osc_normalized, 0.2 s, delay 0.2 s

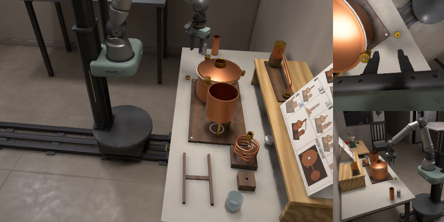R 462 -84 903, -1 0 -100, -86 52 0, 40. Base. Camera 431 -1342 1596, -7 74 -67, 99 10 1

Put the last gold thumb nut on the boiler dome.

[-0.044, 0.023, -0.127, -0.001, -0.004, 0.438, 0.27, 0.000, 0.000, 0.000]
